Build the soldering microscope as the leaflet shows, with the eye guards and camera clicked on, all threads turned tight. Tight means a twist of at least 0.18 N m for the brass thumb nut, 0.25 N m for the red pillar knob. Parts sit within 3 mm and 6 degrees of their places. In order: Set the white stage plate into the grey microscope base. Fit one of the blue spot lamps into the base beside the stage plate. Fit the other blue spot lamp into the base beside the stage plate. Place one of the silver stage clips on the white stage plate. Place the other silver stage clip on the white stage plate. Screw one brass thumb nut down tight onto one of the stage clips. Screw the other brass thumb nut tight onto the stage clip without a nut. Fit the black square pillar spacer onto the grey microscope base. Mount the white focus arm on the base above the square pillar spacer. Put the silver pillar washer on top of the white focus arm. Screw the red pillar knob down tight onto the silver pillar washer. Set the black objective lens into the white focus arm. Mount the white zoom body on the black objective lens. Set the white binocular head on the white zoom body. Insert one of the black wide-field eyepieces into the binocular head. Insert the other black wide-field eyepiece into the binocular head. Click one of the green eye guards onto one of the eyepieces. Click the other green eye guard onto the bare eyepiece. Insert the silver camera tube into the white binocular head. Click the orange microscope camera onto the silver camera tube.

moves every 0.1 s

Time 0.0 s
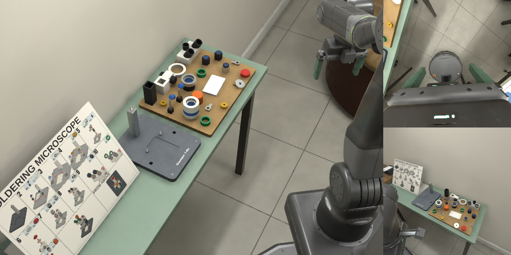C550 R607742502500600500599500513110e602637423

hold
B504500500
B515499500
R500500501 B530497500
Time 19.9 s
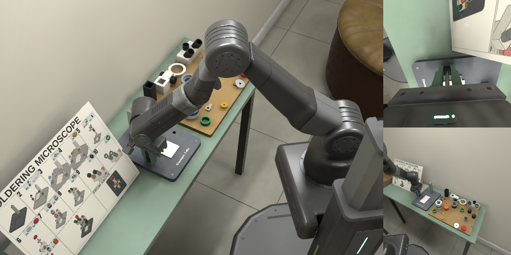C550 R466805469500600500413500550017e521673453

hold
hold
R501501501
R501504501
R501505500
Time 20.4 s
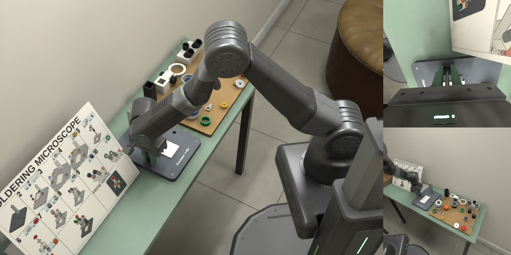C550 R466806469500600500413500550017e521674453

R501505500500500500510
R501503500500500500507
hold
hold
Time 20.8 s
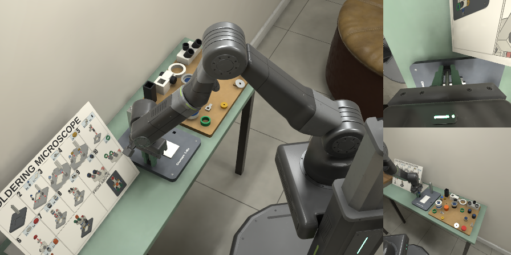C550 R466808469500600500413500550017e520675453

hold
hold
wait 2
R501493501
R501485501
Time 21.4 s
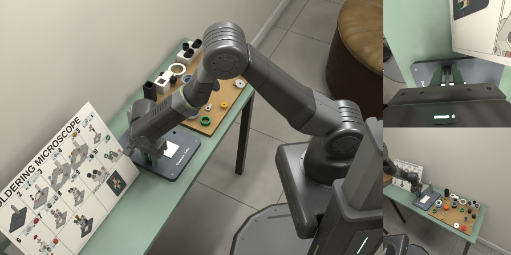C550 R466807469500600500413500550024e520674453

R501473500
R501462501500500500503
R502456506
R504458514
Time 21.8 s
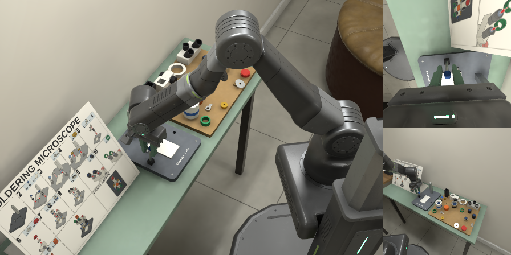C550 R467792470500600500413500550027e528665453

R508473529
R512489544
R514497551
R514497551
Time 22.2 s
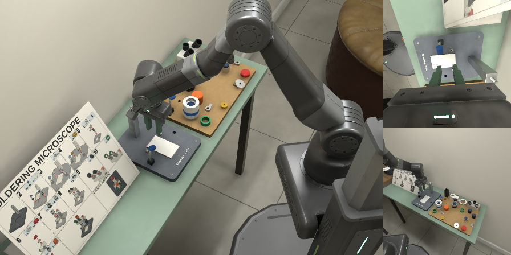C550 R471784487500600500413500550027e533661462

R514497550
R514497550
R514497550
R513498549
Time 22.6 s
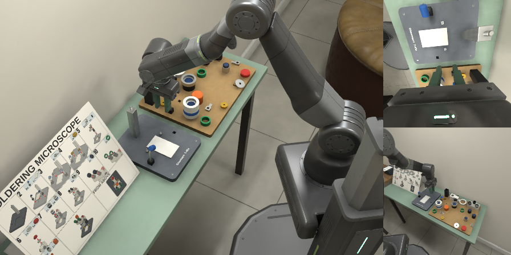C550 R477783509500600499413500550027e536662474

R512501545
R511505538
R507509522
R503511507
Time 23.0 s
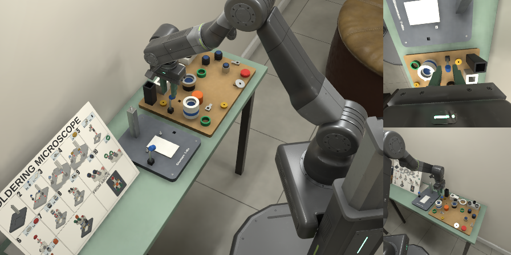C550 R481786525500600499413500550027e535665483

R501507500
hold
R501499499500501501500
hold
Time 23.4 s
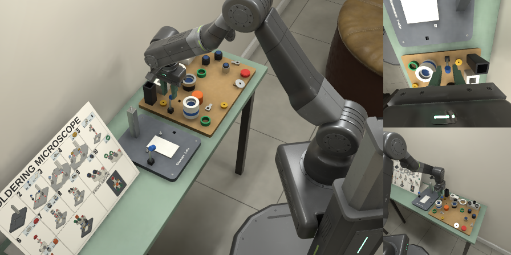C550 R481788525500600499413500550027e535666484

R501499500500500500500
hold
hold
R500502499
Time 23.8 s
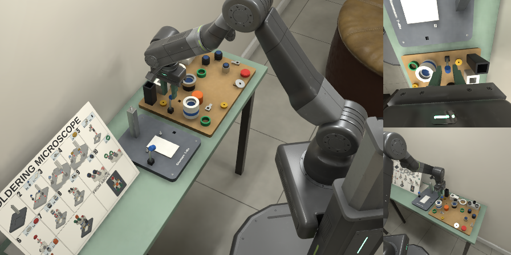C550 R481788525500600499413500550027e535666484

R500507499501499500500
R500514499
R500521499500499500500
R501526499
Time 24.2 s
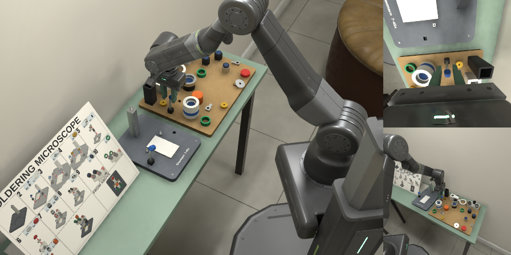C550 R480794525500600500413500549027e532669485

R501527499
R501525500
R501523500
R501516500
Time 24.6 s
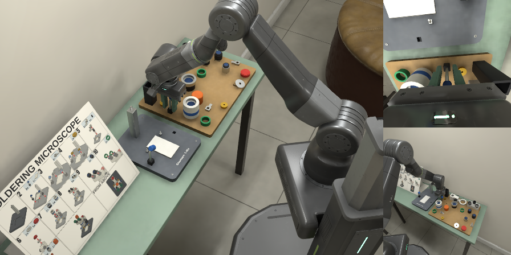C550 R481805525500600500413500549027e526675487

R501510499
hold
hold
R501499500500500500484
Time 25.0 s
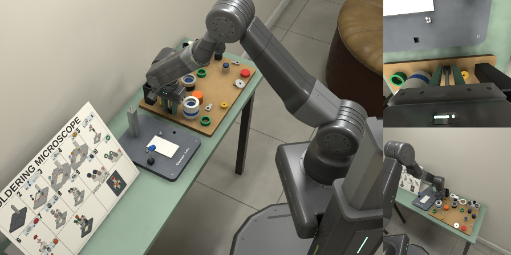C550 R481808525500600500413500549027e525677487

hold
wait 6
R501499499500500500490
hold
R501499498
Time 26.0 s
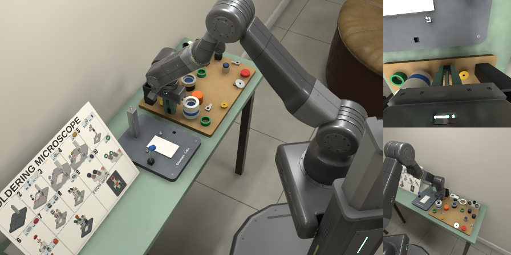C550 R481808525500600500413500549017e525677487

hold
hold
R501492498
R501485498500501500500
R501480496500509500500
